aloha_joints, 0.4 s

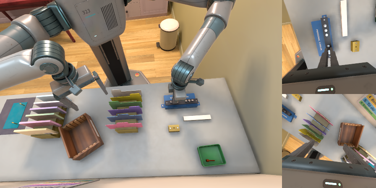R joints 107 51 -91 127 -74 93 -104, 468 -233 275, 0 0 -100, 0 -100 0, 128. L joints 95 29 -111 100 92 -71 130, 606 134 79, 0 0 -100, 87 -48 0, 10. Torso joints 705. Base. Camera 823 -132 789, -44 16 -88, 51 85 -10
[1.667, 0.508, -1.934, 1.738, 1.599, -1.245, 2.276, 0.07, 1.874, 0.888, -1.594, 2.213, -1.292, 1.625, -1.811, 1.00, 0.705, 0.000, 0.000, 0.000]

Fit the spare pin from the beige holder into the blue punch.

[1.648, 0.508, -1.941, 1.738, 1.573, -1.228, 2.284, 0.00, 1.874, 0.888, -1.594, 2.213, -1.292, 1.625, -1.811, 1.00, 0.705, 0.000, 0.000, 0.000]
